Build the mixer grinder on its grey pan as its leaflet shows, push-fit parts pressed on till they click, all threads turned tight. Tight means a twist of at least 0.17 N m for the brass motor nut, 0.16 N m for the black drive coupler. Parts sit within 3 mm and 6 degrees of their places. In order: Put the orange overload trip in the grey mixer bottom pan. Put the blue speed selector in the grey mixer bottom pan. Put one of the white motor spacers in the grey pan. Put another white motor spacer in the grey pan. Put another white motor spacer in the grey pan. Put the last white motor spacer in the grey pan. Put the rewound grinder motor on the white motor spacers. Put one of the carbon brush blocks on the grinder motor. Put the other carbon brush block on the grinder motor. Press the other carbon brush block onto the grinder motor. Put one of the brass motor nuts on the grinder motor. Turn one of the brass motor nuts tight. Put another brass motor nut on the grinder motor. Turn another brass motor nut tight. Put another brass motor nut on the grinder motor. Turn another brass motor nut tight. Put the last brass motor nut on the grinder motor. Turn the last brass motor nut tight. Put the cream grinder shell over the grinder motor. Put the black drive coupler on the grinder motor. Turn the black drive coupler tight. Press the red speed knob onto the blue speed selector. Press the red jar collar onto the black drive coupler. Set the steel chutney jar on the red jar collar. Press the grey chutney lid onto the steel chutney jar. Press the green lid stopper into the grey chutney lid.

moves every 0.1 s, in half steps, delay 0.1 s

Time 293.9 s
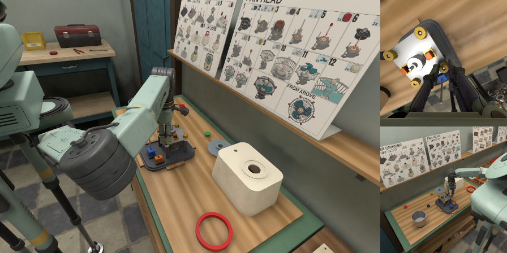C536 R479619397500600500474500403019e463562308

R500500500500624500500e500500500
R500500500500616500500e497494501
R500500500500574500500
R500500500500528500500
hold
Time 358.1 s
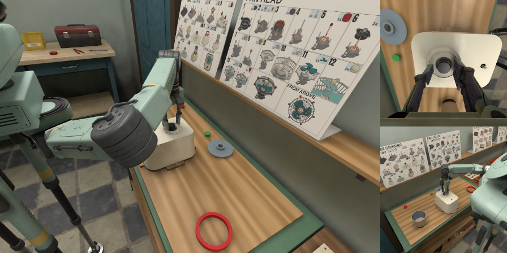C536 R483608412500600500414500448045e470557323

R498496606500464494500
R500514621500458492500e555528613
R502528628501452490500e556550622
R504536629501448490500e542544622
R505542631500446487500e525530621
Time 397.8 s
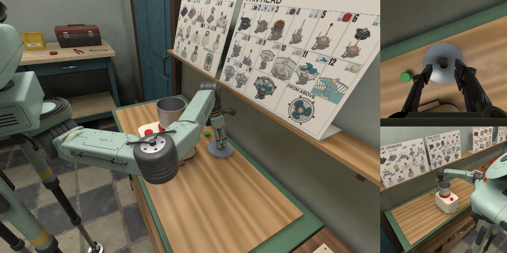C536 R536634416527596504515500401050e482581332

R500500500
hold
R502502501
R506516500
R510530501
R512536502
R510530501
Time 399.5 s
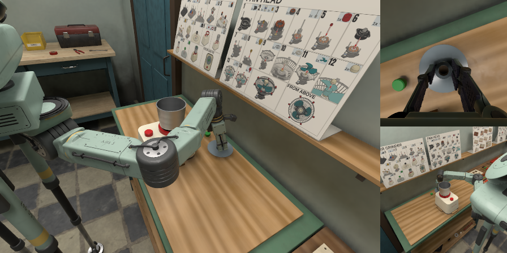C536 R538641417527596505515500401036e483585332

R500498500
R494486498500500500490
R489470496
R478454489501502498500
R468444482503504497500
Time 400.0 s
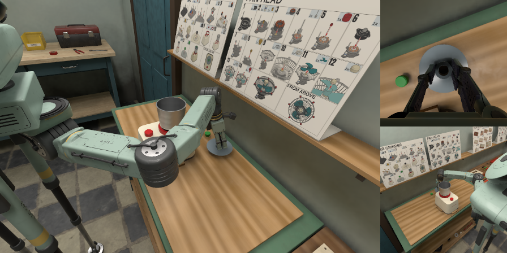C536 R536636416528596505515501401036e482582330

R460438475505504497500e478476462
R459432470505506497500e475476459
R461424471503506497500e474468463
R466420475503504497500e475464471
R471412478e479460481
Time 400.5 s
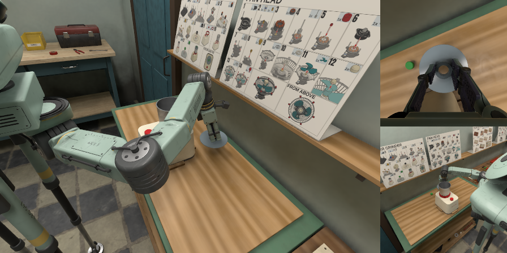C536 R527620409532595507511504401036e477577322

R478406485
R480402490
R481404494
R478404495497498503500
R473408498
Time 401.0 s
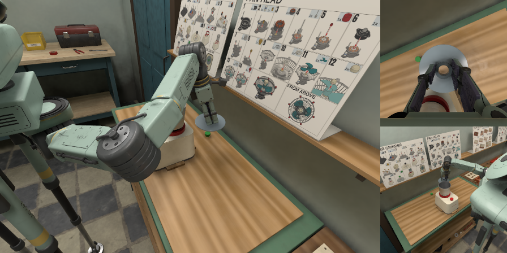C536 R521595406532595508511504401036e472565320

R466418502497498503500
R456428505499498504500
R441442509499496504500
R427460511497498503500
R419478512497498503500
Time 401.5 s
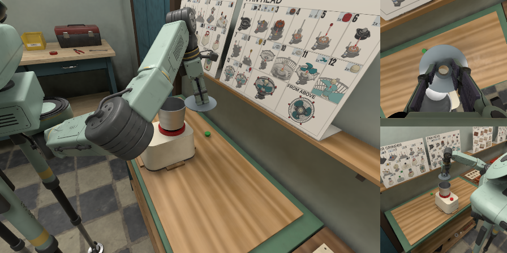C536 R509576407529595506513503401036e468554323

R414490515497498503500e491486501
R411500516497498503500
R413506517497498503500
R424510514
R438512512499498502500
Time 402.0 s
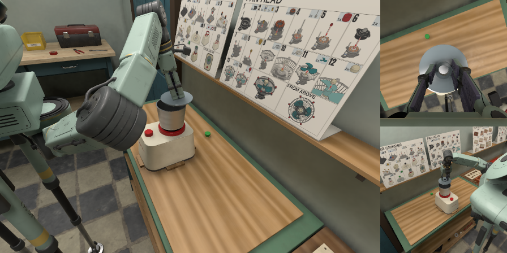C536 R487574410528596504515500401036e465549323

R465512506
R487512502
R500508500
R502506501
hold
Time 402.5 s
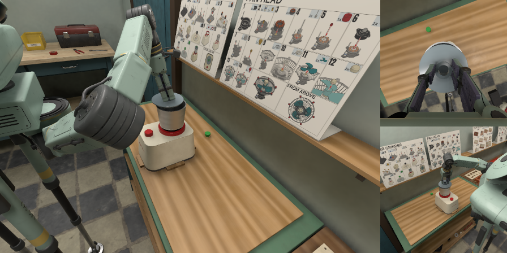C536 R480577411527596504515500401036e465548323

hold
hold
R506500502
R512502502501500498500
R514504502
R512506502501500498500
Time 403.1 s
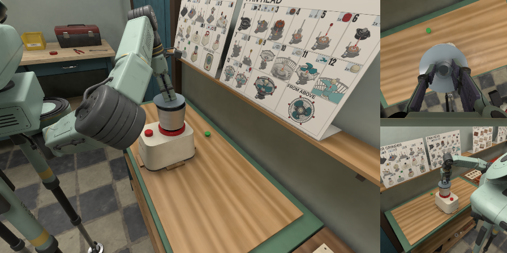C536 R482577412528596504515500401036e465548324

R508508500
R504510501
R500514500
R500514500
R500510500
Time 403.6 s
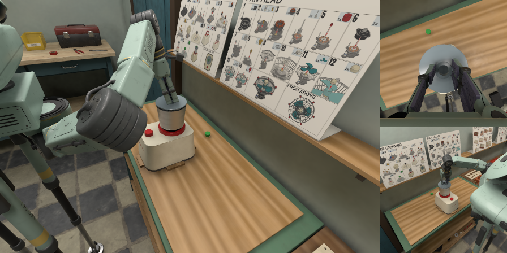C536 R483580412528596505515500401036e466549323

hold
hold
R500502500500500500510
R500502500500500500507
R500500500
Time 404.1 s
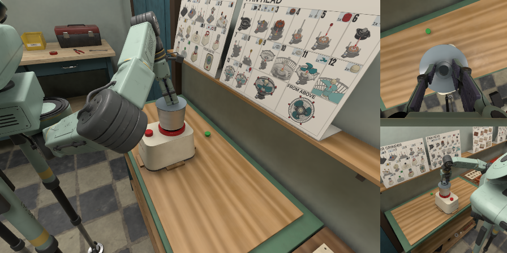C536 R483581412528596505515500401040e466550323

hold
R500496500
R500486500
R500480500500500508500
R500484500497500524500
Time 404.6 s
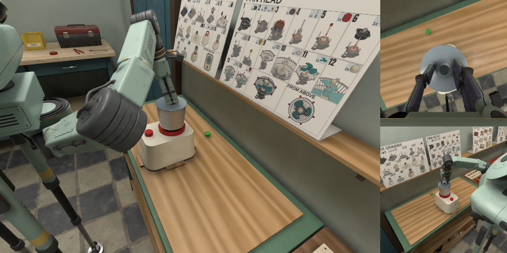C536 R483579412528596504515500401043e466549323

R500492500496500534500
R500498500494500538500
R500502500494500532500
R500504500
R500504500
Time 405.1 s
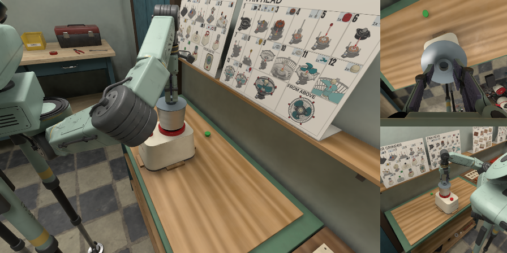C536 R483578412500600500515500401043e470551329

hold
R500502500500500500500
hold
hold
R500500500500500500481
hold
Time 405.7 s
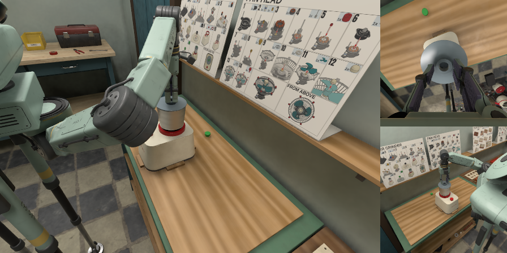C536 R483578412500600500515500401043e470551329

hold
hold
hold
hold
R500502500
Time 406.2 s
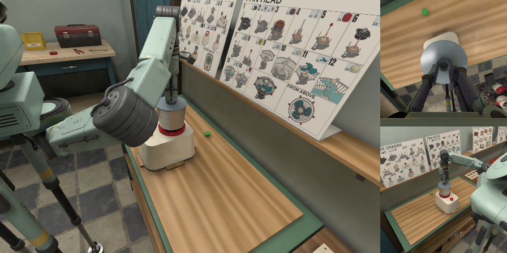C536 R483578412500600500515500401024e470551329

R500506500
R500506500
R500506500
hold
hold
R500508500
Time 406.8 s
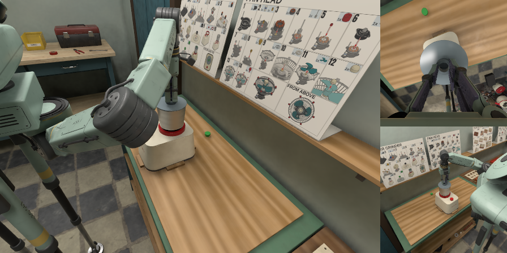C536 R483579412500600500515500401024e470551329

R500514500e508514496
R500520500
R500524500
R500526500
R500524500
R500518500
R500512500
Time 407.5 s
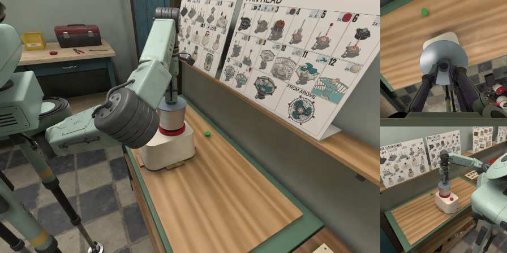C536 R483579412501600500515499401024e471552329

R500510500
R500506500
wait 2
R500510500
R500516500
R500524500
R500530500
hold
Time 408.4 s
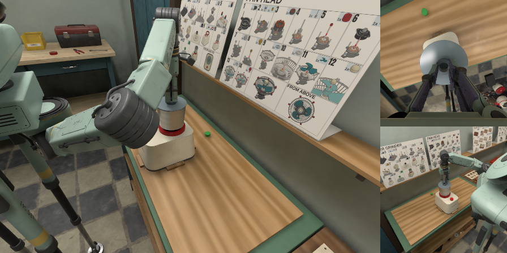C536 R483579412501600500515500401024e471552329

hold
R500522500
R500514500
R500510500
R500506500
hold
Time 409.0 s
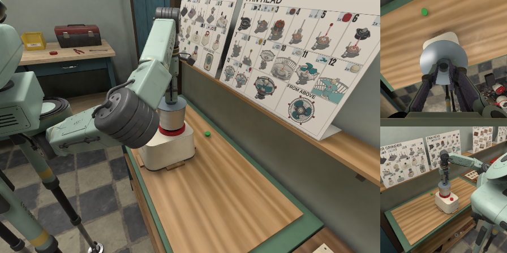C536 R483579412500600500515499401024e471552329

hold
R500514500
R500520500
R500526500
R500532500
R500536500
R500538500
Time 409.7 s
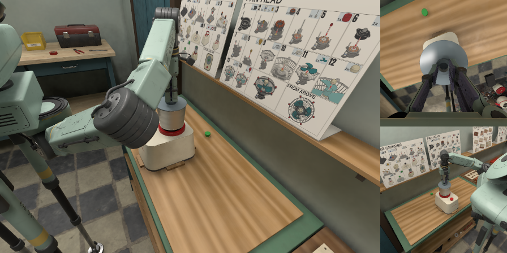C536 R483579412501600500515500401024e471552329

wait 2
R500528500
R500518500
R500512500
R500508500
R500506500
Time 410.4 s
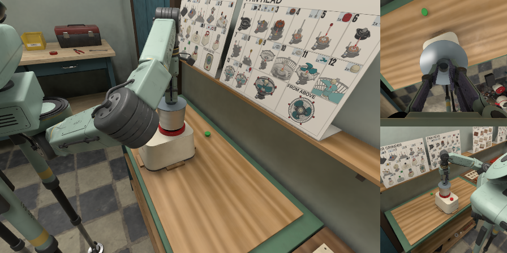C536 R483579412500600500515499401024e470552329

hold
hold
R500500500500500500526
R500494500
R500492500
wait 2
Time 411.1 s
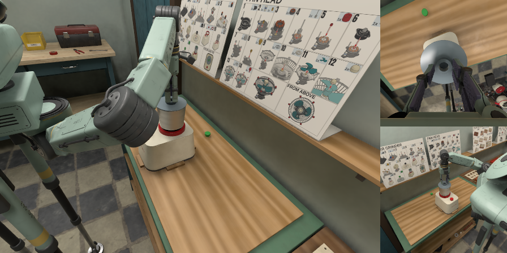C536 R483578412500600500515500401044e470551329

hold
hold
R498510499
R498518499501500503500
R500518500
R502514501
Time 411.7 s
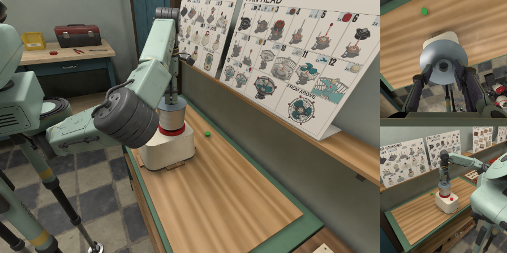C536 R483581412499600500515500401050e471553328

R500508500
R501506498
hold
R500502500
hold
